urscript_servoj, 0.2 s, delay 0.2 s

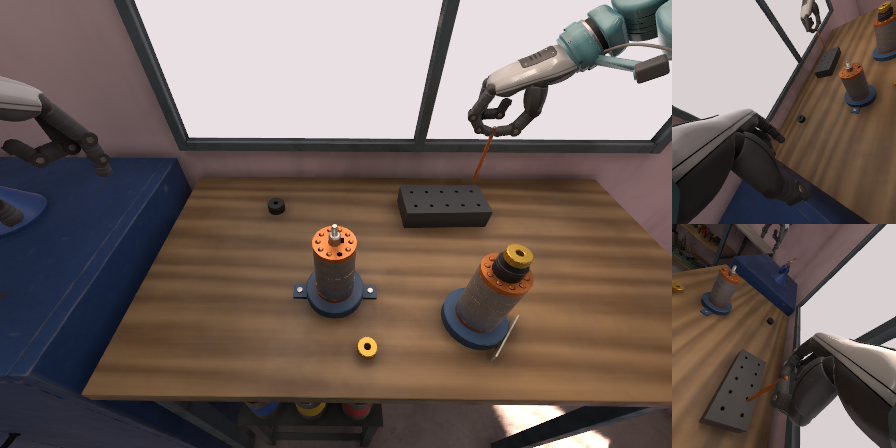R joints 111 36 -87 49 127 -82 -64, 637 -245 1016, 2 7 -100, 21 98 8, 0, tips 18 36 106, 20 52 108, 7 44 65. L joints 150 81 -104 127 104 -76 19, 419 289 1078, 0 0 -100, -87 50 0, 48, tips 15 -3 124, 15 -90 125, 6 -44 74. Torso joints 212. Base. Head 1 46. Camera 190 2 1266, 69 1 -72, 2 -100 0
servoj([1.9406, 0.6368, -1.5190, 0.8565, 2.2202, -1.4341, -1.1240]) # right
rq_move(255) # right
set_thumb([0.018, 0.036, 0.106]) # right
set_index([0.020, 0.052, 0.108]) # right
set_middle([0.007, 0.044, 0.065]) # right
servoj([2.6103, 1.4102, -1.8134, 2.2156, 1.8186, -1.3278, 0.3388]) # left
rq_move(126) # left
set_thumb([0.015, -0.003, 0.124]) # left
set_index([0.015, -0.090, 0.125]) # left
set_middle([0.006, -0.044, 0.074]) # left
set_torso([0.212])
set_base([0.000, 0.000, 0.0000])
set_head([0.0168, 0.8038])

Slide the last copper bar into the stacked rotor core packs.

servoj([2.0496, 0.7638, -1.5644, 1.4081, 2.1976, -1.2270, -0.7340]) # right
rq_move(254) # right
set_thumb([0.018, 0.041, 0.103]) # right
set_index([0.020, 0.048, 0.105]) # right
set_middle([0.007, 0.045, 0.063]) # right
servoj([2.6086, 1.4112, -1.8146, 2.2164, 1.8170, -1.3262, 0.3384]) # left
set_middle([0.006, -0.044, 0.073]) # left
